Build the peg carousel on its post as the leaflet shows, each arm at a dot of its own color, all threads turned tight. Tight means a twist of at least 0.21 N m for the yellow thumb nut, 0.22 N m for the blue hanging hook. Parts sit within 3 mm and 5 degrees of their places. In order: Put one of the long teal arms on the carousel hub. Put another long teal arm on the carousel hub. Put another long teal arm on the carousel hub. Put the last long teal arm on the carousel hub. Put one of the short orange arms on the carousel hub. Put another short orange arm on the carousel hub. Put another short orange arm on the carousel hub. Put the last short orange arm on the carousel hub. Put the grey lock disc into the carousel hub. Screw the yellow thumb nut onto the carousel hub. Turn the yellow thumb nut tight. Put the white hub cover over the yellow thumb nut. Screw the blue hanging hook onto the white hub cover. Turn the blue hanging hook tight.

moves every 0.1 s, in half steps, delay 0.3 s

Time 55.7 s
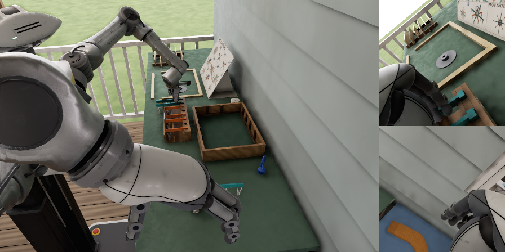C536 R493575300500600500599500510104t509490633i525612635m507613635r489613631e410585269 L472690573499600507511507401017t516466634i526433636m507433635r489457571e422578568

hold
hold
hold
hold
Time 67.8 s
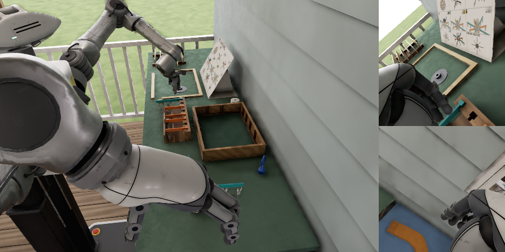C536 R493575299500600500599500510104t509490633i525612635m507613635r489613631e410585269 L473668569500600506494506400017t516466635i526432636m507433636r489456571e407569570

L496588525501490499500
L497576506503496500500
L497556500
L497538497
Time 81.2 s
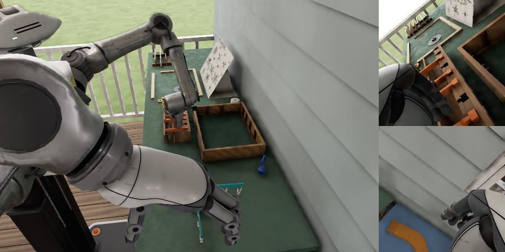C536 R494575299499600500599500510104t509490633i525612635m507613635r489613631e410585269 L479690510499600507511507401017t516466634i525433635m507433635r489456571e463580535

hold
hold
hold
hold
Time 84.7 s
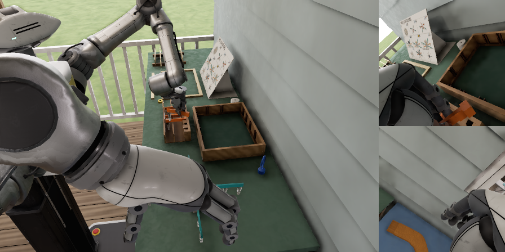C536 R493575299500600500599500510104t509490633i525612635m507613635r489613631e410584269 L484660494503600507451507413002t517460634i526442635m506442635r489454560e458555530

L526500410497564500500t500487495e515494467
L527500412497564500500t500488495e512496472
L527500412497564500500t500488495e511498476
L528498410497564500500t500488496e509498478
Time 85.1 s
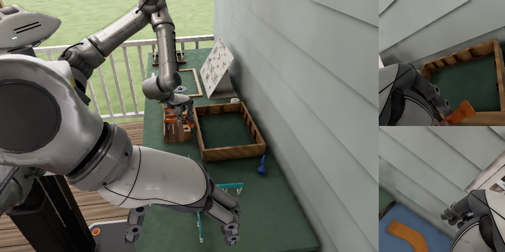C536 R493575299500600500599500510104t509490633i525612635m507613635r489613631e410585269 L490659476506600505419508442001t517459634i526442635m506442635r489454560e462553522

L530498412496564498500t500488496e509500480
L528500413496564498500t500488496e511502479
L527500412497564500500t500487496
L528508413497564500500t500487496m500505498
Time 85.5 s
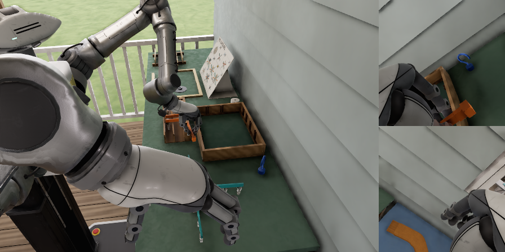C536 R493575299500600500599500510104t509490633i525612635m507613635r489613631e410584269 L497659453506600502400507493002t517460633i526442635m506442635r489454560e465552514

L528520416496564501500t500487496
L523544431496554501500t500488496
L516572452496538498500t500488496i498507497
L508580473496520498500t500488496e536574480
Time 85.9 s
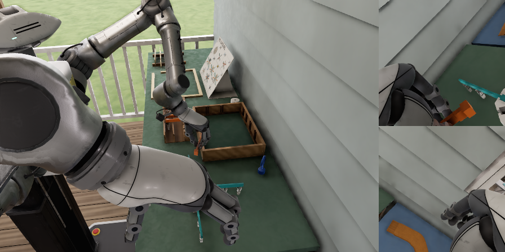C536 R493575299500600500599500510104t509490633i525612635m507613635r489613631e410585269 L503660436507600499407506535001t517460634i526442635m507442635r489454560e467552509

L502566490t500488496e526566492
L499548501497500500500t500488496
L496536504t500488496
L497522503t500488496
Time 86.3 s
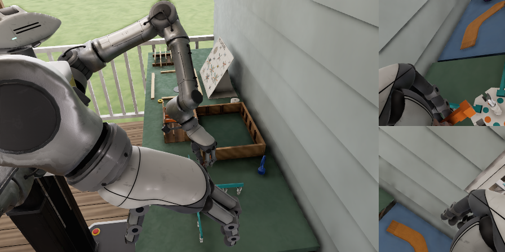C536 R493575299500600500599500510104t509490633i525612635m507613635r489613631e410584269 L507675424506600497422506562001t517459634i525442635m507442635r489454560e475565501

L499510501t500488496
Lt500488496
Lt499488496
Lt499488496
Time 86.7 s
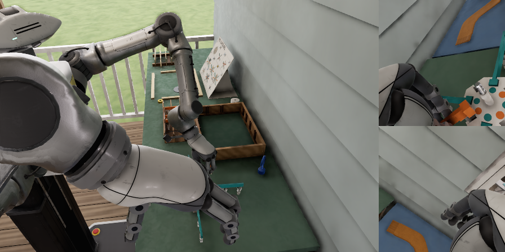C536 R493575299500600500599500510104t509490633i525612635m507613635r489613631e410585269 L507682424505600496422507562001t517459634i525442635m507442635r489454560e476571502

L498500504499502499500t499488496
L500504506499506496500t499488496
L503506506497508494500t499488496
L501506504t499488496
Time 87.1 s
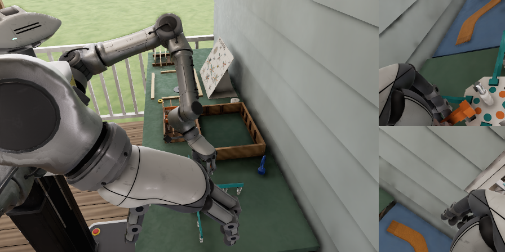C536 R493575299500600500599500510104t509490633i525612635m507613635r489613631e410585269 L507682424506600495422507562001t517460634i525442635m507442635r489454560e476572503

L499506501t499488496
L497506500t499488496
L497506503t499488496i499506498
L497508503t499488496
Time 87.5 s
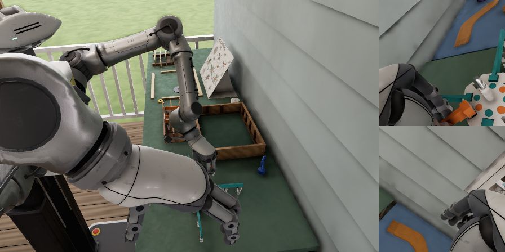C536 R493575299500600500599500510104t509490633i525612635m507613635r489613631e410585269 L508684424508600494425510565001t517460634i525442635m507442635r489454560e476574505

L497508503t499488495
L496508501t499488496
L497510500t499488496
L499510501t499488496
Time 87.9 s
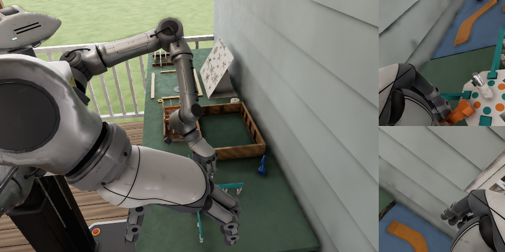C536 R493575299500600500599500510104t509490633i525612635m507613635r489613631e410585269 L508686424508600494425510565002t517459634i525442635m507442636r489454560e477576505

L497510503t499488496
L497508503t499488496
L499506501t499488496
Lt499488496
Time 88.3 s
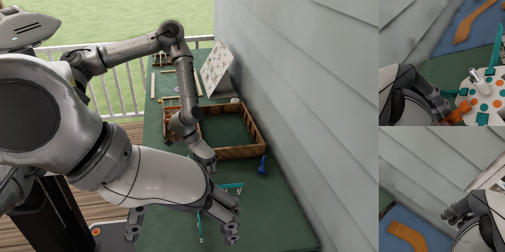C536 R493575299500600500599500510104t509490633i525612635m507613635r489613631e410585269 L508688424508600494425510565002t517459634i526442635m507442635r489454560e477578505

Lt499488496
L496498501t499488496
Lt499488496
Lt499493498i499504499m500504499
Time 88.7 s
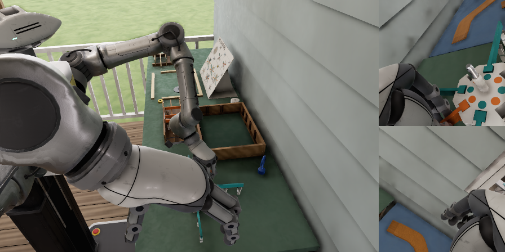C536 R493575299500600500599500510104t509490633i525612635m507613635r489613631e410585269 L508690424508600494425510565002t517460634i526442635m507442635r489454560e478580505

Lt500499500i500501500m500501500
Lt500501500i500499500m500499500
hold
Li500499500m500499500
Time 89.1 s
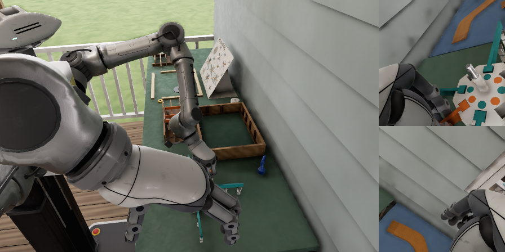C536 R493575299500600500599500510104t509490633i525612635m507613635r489613631e410585269 L508690424508600494425510565002t517460634i526441636m507442636r489454560e478580505

Lt500501500i500499500m500499500
Lt499504500i500496500m500496500
Lt499506500i500493499m500492499r500502504
Lt499504500r500503507
Li500497500r500502508
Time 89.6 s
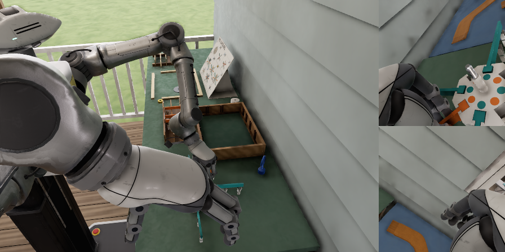C536 R493575299500600500599500510104t509490633i525612635m507613635r489613631e410585269 L508690424508600494425510565006t517462634i526440636m507440636r489454560e478580505

L499492501t500499500m500499500r500501506
L499476501r500500504
L498456504501496499500
L496436507500488500500
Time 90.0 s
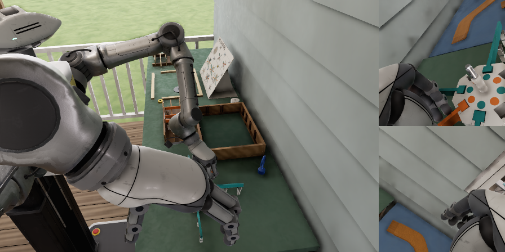C536 R493575299500600500599500510104t509490633i525612635m507613635r489613631e410585269 L508690424508600494425510565018t516467634i526433635m507433635r489457567e478580505

L491424520500476500500
L483424549501456501500e477442522
L473436577501442501500e473454533
L469460595501436501500e476476545
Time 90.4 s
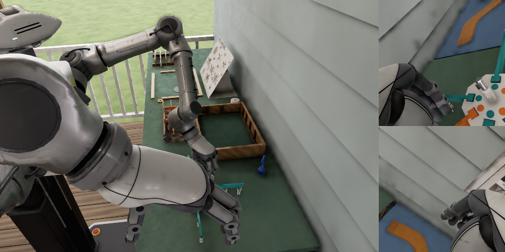C536 R493575299500600500599500510104t509490633i525612635m507613635r489613631e410585269 L508681425509599495422510562017t516466634i526433635m507432635r489457571e476573506

L467484608501434501500e480494543
L467496614501434501500e483502540
L467500611501434501500e485506539
L467500611501434501500e483508538
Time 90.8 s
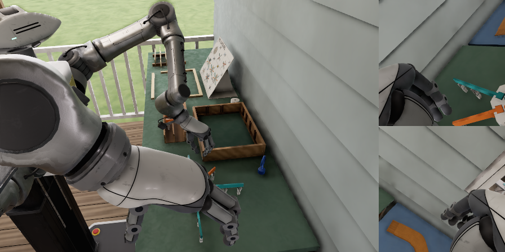C536 R493575299500600500599500510104t509490633i525612635m507613635r489613631e410585269 L503667440509600498404510526017t516466634i526433635m507432635r489457571e470563514

L465502612501434501500e480508540
L464502613503434503500
L464500613503434503500
L465500612501434501500
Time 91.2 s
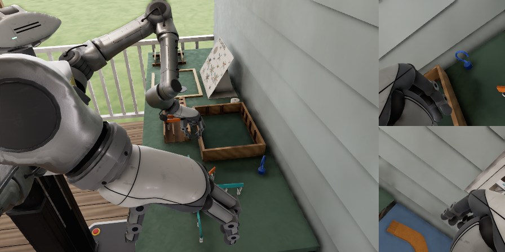C536 R493575299500600500599500510104t509490633i525612635m507613635r489613631e410585269 L496667464509600501403509477017t516466634i526433635m507432635r489457571e465564525

L467502614501434501500
L467502614501432501500
L467502614501432501500e457506548
L467504614501434501500
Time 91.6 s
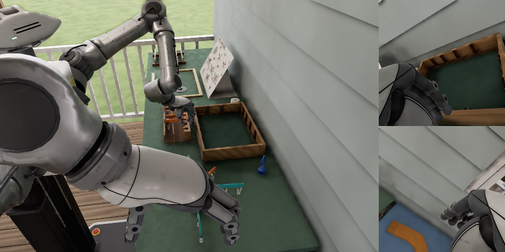C536 R493575299500600500599500510104t509490633i525612635m507613635r489613631e410585269 L489667488506600504426507434017t516466634i526433635m507432635r489457571e458566537

L468514609501434501500
L468538601501434501500
L475562584501442501500
L484584550501462501500
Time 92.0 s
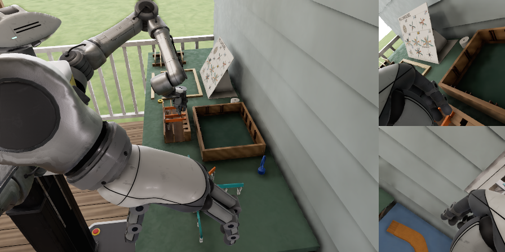C536 R493575299500600500599500510104t509490633i525612635m507613635r489613631e410585269 L482667513502600506467507406017t516466634i526433635m507432635r489457571e447567549

L492588521501480499500
L496570507e529544487
L499548501
L497534500
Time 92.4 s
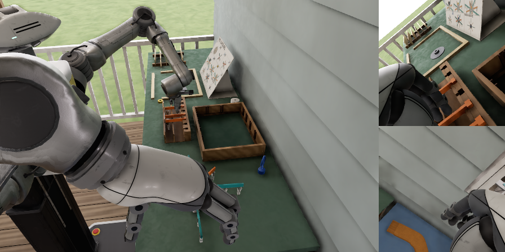C536 R493575299500600500599500510104t509490633i525612635m507613635r489613631e410585269 L476680530499600506508507401017t516466634i526433635m507432635r489457571e443577555

L496524501
hold
hold
hold
